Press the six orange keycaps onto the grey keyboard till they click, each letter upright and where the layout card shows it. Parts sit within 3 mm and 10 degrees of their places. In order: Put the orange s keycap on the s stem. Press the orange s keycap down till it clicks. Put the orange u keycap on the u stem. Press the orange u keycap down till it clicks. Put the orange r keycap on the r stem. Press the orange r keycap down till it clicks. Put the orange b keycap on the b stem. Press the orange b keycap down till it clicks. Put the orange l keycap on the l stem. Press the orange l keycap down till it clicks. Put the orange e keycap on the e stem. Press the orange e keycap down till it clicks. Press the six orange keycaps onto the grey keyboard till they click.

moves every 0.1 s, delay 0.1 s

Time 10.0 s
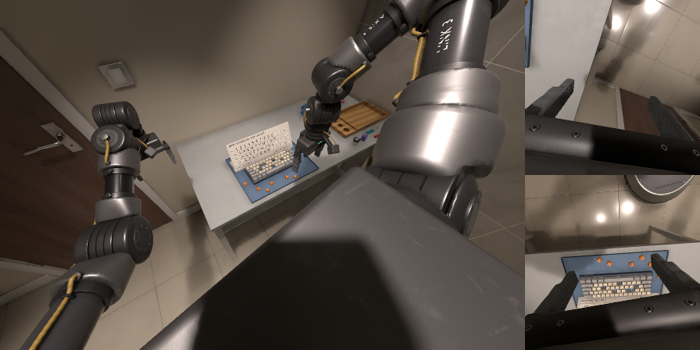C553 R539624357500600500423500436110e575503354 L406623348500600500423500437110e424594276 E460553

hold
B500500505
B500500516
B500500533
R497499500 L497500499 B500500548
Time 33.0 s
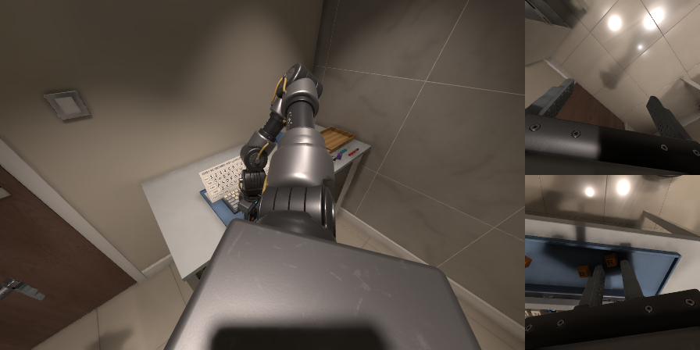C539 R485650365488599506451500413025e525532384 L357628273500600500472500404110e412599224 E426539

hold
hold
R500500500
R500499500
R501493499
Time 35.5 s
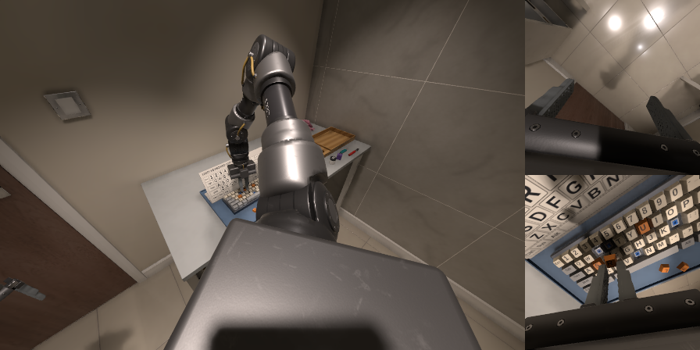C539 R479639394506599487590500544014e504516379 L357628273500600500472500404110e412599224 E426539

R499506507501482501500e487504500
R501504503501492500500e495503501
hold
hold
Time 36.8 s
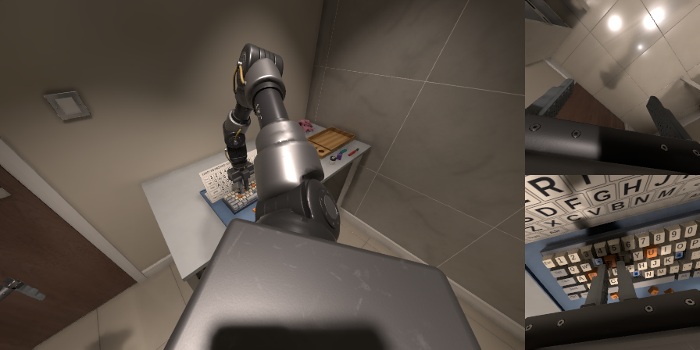C539 R478644397509599490577500563014e497520380 L357628273500600500472500404110e412599224 E426539

hold
R500499501
R499498502503500503500
R497496504506500505500
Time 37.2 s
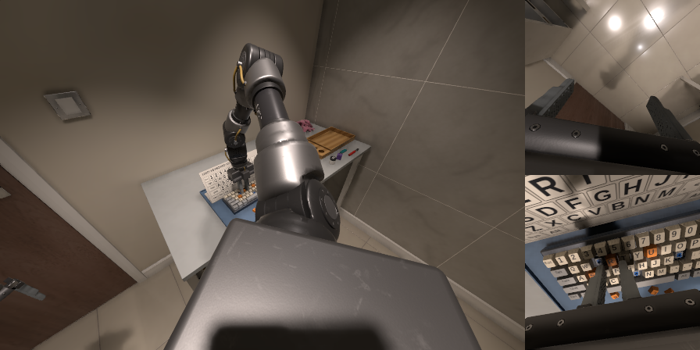C539 R478644397509599490577500564020e497520380 L357628273500600500472500404110e412599224 E426539

R497497504507500506500
R497499505507500506480
R498500503
hold
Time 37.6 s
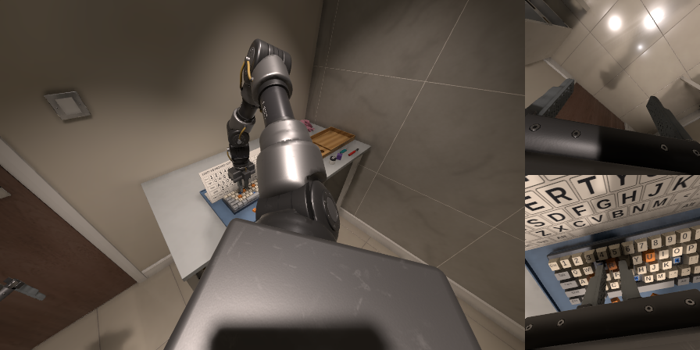C539 R477643399501600499577500563020e502518380 L357628273500600500472500404110e412599224 E426539

hold
hold
hold
hold
R500504500
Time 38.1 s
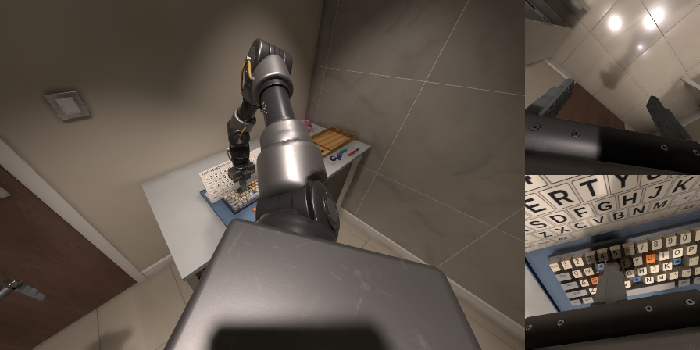C539 R477643399500600500577500563000e502518380 L357628273500600500472500404110e412599224 E426539

R500507500
R500509500
R500509500
R500509499
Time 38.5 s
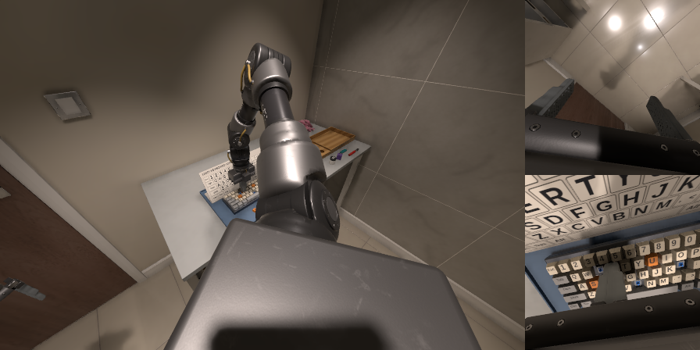C539 R477645399500600500577500564000e502520381 L357628273500600500472500404110e412599224 E426539

R500511500
R500512500
hold
L499501502
hold
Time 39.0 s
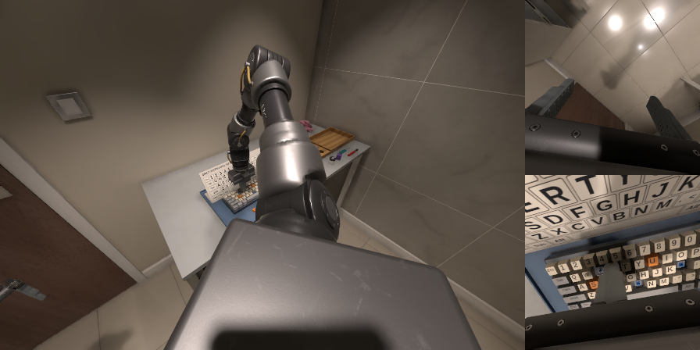C539 R476646400500600501577499564000e501521382 L357628273500600500472500404110e412599225 E426539

R500511499
R500506500
R500501500
R500495500
R501489499500501500500 L500499501
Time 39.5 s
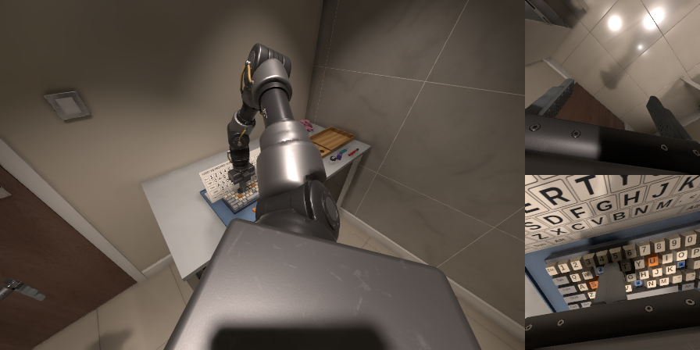C539 R477645399500600500577500563000e502520381 L357628272500600500472500404110e412599224 E426539

R504486493500509500500
R508488486499519499525e509489496
R512493480497530499500e513492498
R514496476496538499500
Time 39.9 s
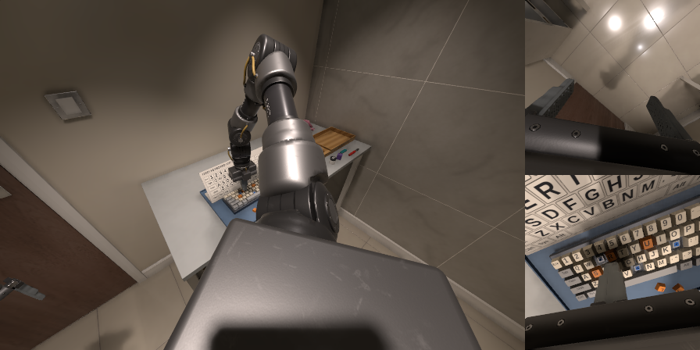C539 R479640395501600499588500548000e504516379 L357628273500600500472500404110e412599224 E426539

R515499473495542499500
R515501472495542499500
R515502471495543500500e524502500
R514504472495542500500
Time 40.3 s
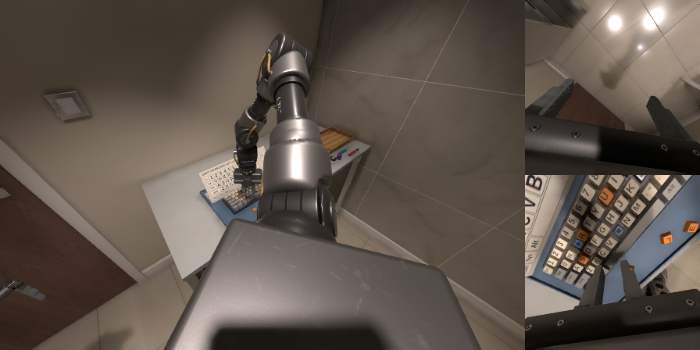C539 R485640384499600492600500491025e514516379 L357628273500600500472500404110e412599224 E426539

R512508474496538501500
R509512479497531501500
R505515487498519501500
R501515495
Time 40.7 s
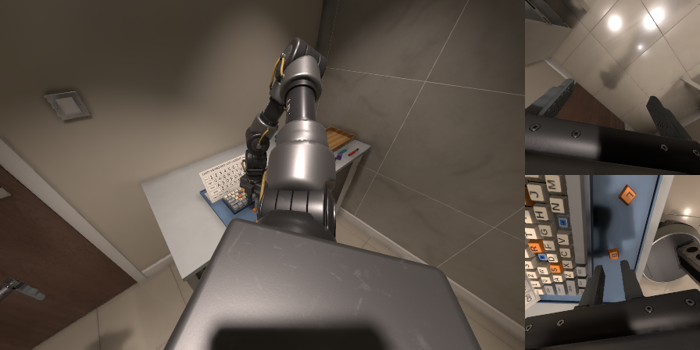C539 R489644375492599489583500444025e523518380 L357628273500600500472500404110e412599224 E426539

R500510499
hold
R500500499
hold
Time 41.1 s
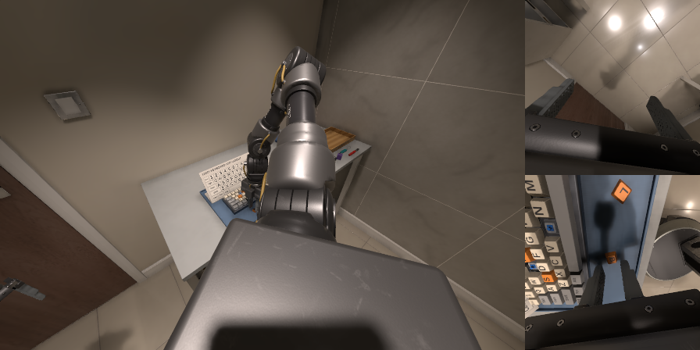C539 R490647374492599489581500442025e524522381 L357628273500600500472500404110e412599224 E426539

hold
R499504500500499500500
R499507499500498500500
R500508498500498500500
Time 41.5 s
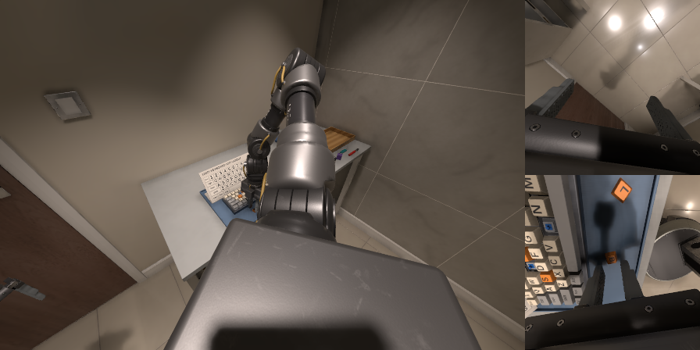C539 R489648374492599489582500442025e524523382 L357628273500600500472500404110e412599224 E426539

R500507499
R500505499
R500502499500500500487
hold
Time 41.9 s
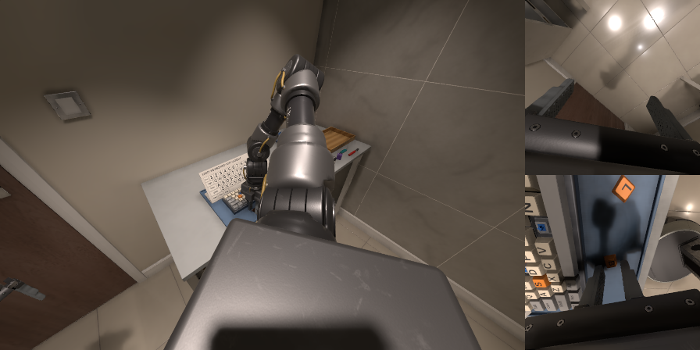C539 R489651373492599489583500444025e524526383 L357628273500600500472500404110e412599224 E426539

R500500500
hold
R500499500
R500493501
R501485502
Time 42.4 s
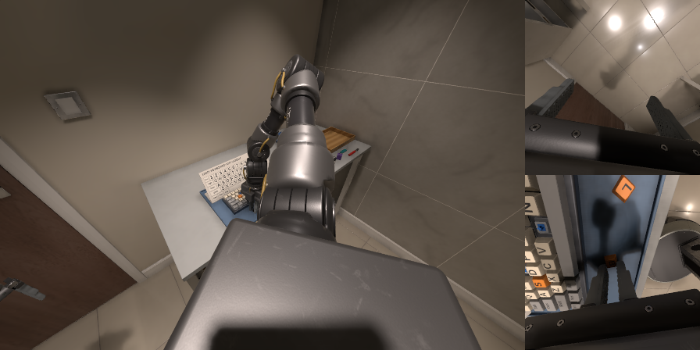C539 R489651373492599488583500444014e524526383 L357628273500600500472500404110e412599224 E426539

R502479502500499500500
R502477502500496500500
R502481505500484500500e492480492
R501488509500470500500e487486495
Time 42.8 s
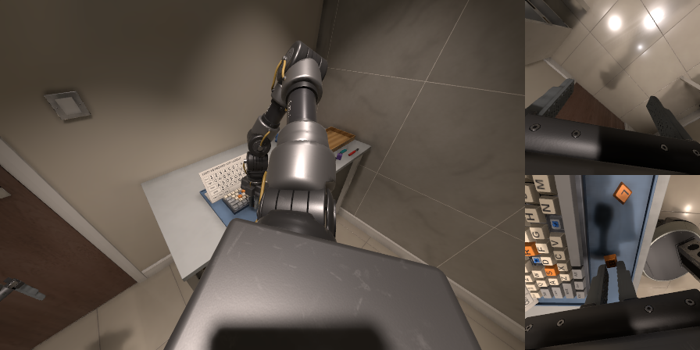C539 R490645374492599488583500445014e524518380 L357628273500600500472500404110e412599224 E426539

R501492512500458500500e483491497
R501494513500452500500e481493498
R501495513500450500500e478494498
R502496513500450500500
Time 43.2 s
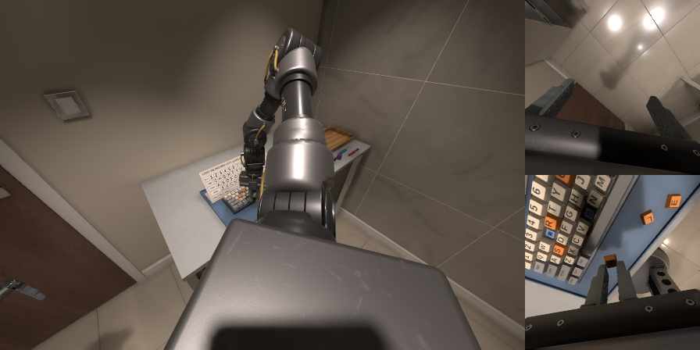C539 R490639379499599486600500497014e518513378 L357628273500600500472500404110e412599224 E426539

R502497514500450500500
R501497515500449500500
R501498514500449500500e474495496
R501498515501449500500e474495495
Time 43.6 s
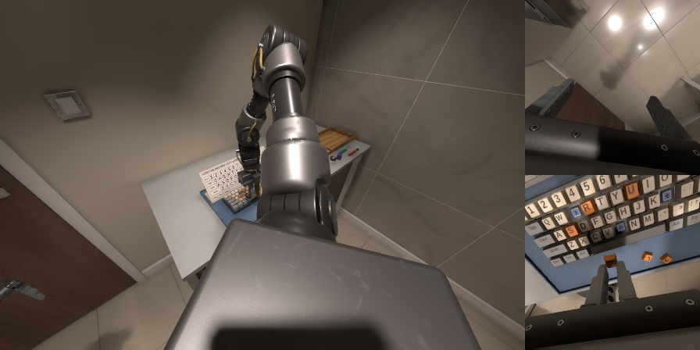C539 R491638385509599489577500564014e508511377 L357628273500600500472500404110e412599224 E426539

R500499515501450500500e478496495
R500500515500449500500e481498496
R500501515500450500500e484499497
R500502515500450500500e487499497
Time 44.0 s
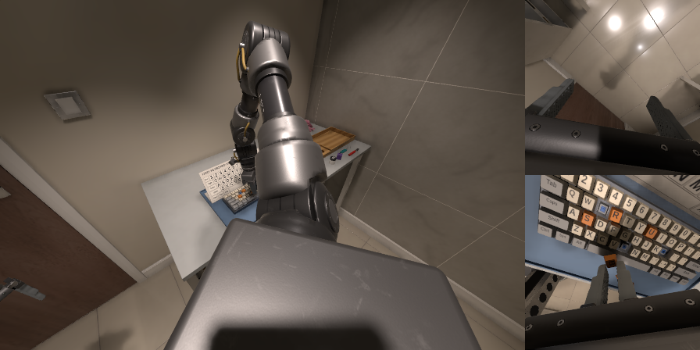C539 R491638391514599498514500599014e499510375 L357628273500600500472500404110e412599224 E426539

R500503515500454500500e490501498
R500504513500459500500e493503500
R500506509500471500500
R501507505500482500500
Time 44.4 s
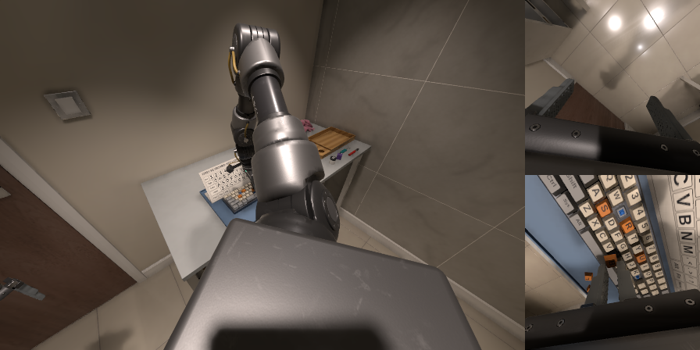C539 R491639397512599507450500587014e494510375 L357628273500600500472500404110e412599224 E426539

R500504502500492500500
R500501501
hold
hold
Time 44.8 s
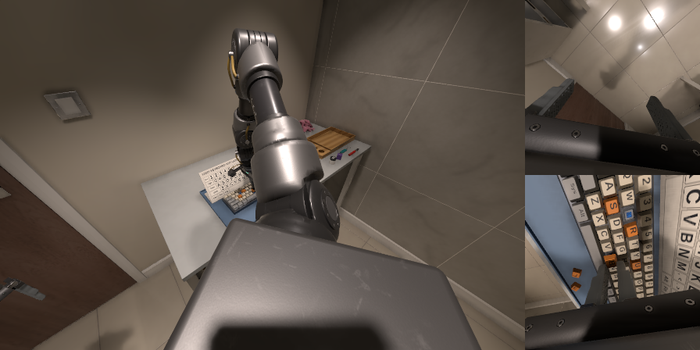C539 R491641398511599509436500577014e494512375 L357628273500600500472500404110e412599224 E426539

hold
R501503500500499500500
R501505500500498500500
R501506499500498500500
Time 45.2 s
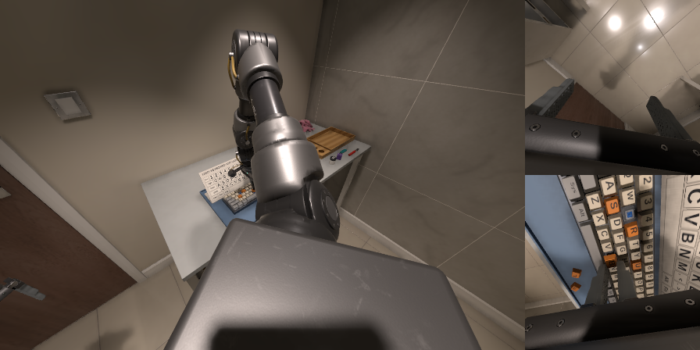C539 R491642399511599509436500577014e494512376 L357628273500600500472500404110e412599224 E426539

R500505499
R500504499
R500502500500500500506
hold
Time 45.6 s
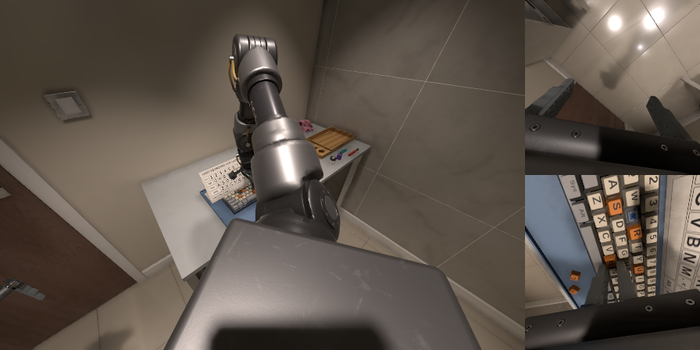C539 R491644398511599509435500576014e494514376 L357628273500600500472500404110e412599224 E426539

hold
hold
R500499500500500501500
R498498498498501503500
R496496497495501506500
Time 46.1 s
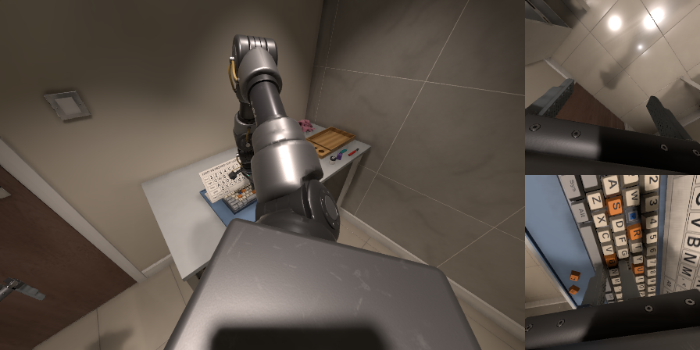C539 R492644398510599509435500576020e494514377 L357628273500600500472500404110e412599224 E426539

R495497496494501507500
R496499496494501507480
R497500497496501505500
hold
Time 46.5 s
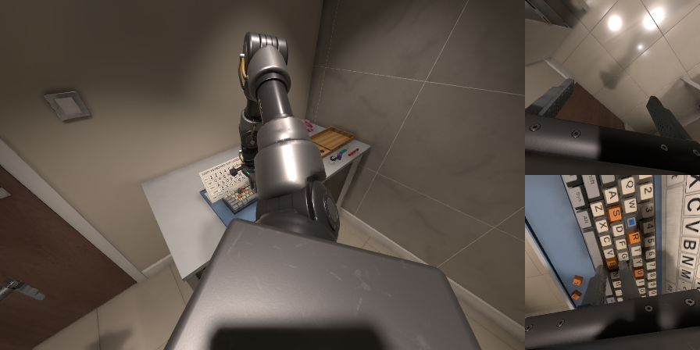C539 R490643397503600502436500577020e501513378 L357628273500600500472500404110e412599224 E426539

hold
hold
hold
R500501500
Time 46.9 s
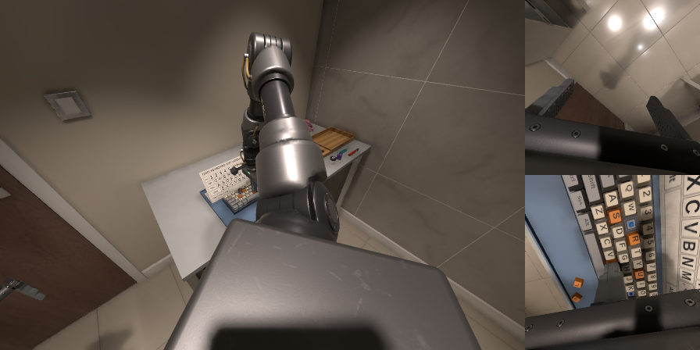C539 R490643397500600500436500577000e502514378 L357628273500600500472500404110e412599224 E426539

R500504500
R500507500
R500508500
R500508500
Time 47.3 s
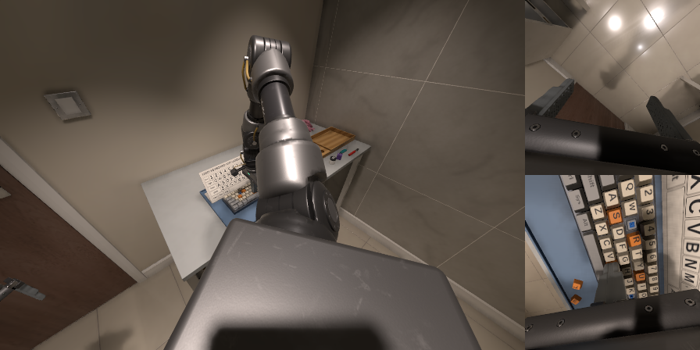C539 R489645397500600500436500577000e502515378 L357628273500600500472500404110e412599224 E426539

R501509500
R501512500
R501512500
hold
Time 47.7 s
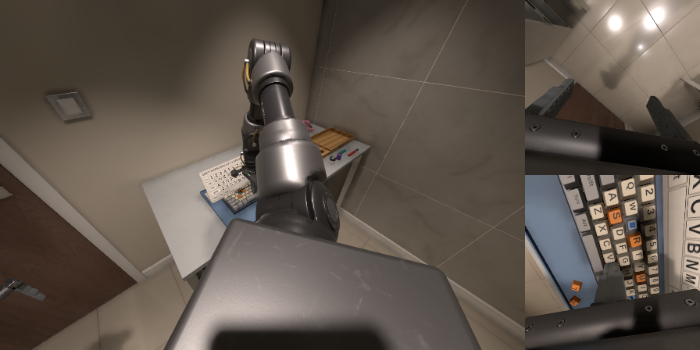C539 R489646398500600501436499577000e502517380 L357628273500600500472500404110e412599225 E426539

hold
R501506500
R501501500
R501495500
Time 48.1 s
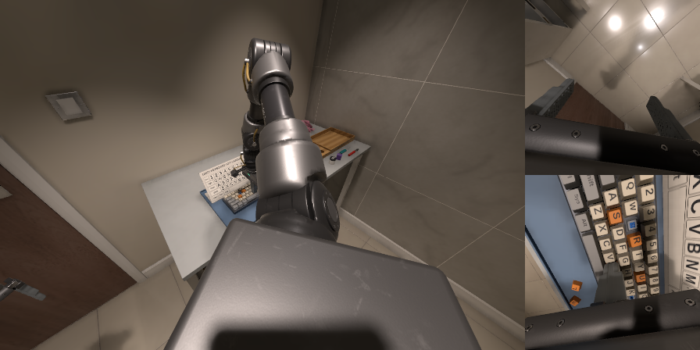C539 R489645398500600501436499577000e502516380 L357628273500600500472500404110e412599225 E426539

R502489499500501499500
R509486495501507498500
R517488491502515497525e503487494
R529496487503523495500e505492497
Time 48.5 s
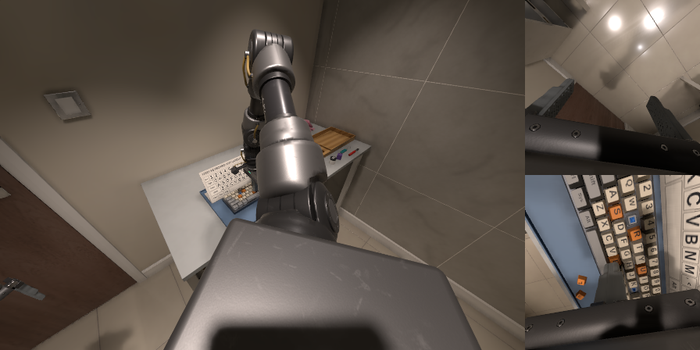C539 R492641396501600501441500581000e503513377 L357628273500600500472500404110e412599224 E426539

R537503484503529494500e507498500
R536510484503529494500
R531513486502525494500
R523514490501517495500
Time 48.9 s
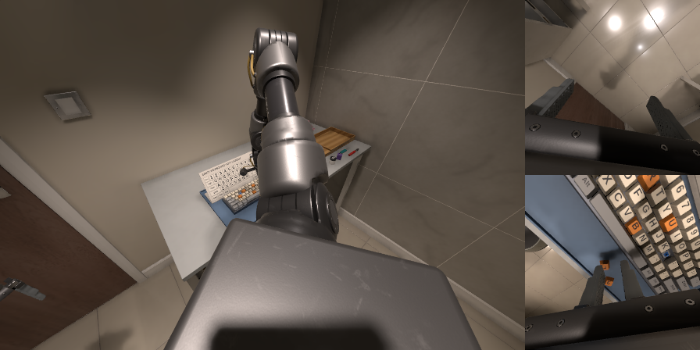C539 R506643390510599503477500597025e505512377 L357628273500600500472500404110e412599224 E426539

R513512494500509498500
R505507498
hold
R500500499
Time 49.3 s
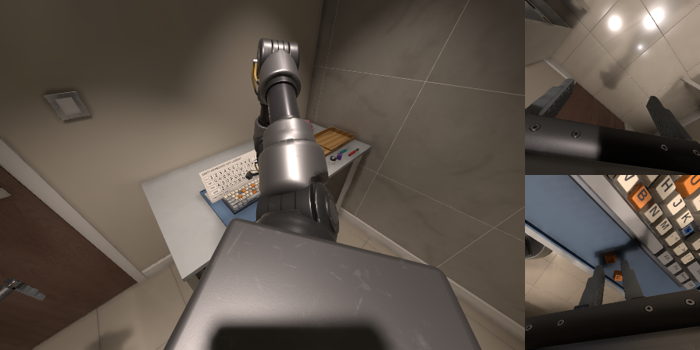C539 R511648388513599502489500599025e508516379 L357628273500600500472500404110e412599224 E426539

hold
hold
R501504500
R501507500
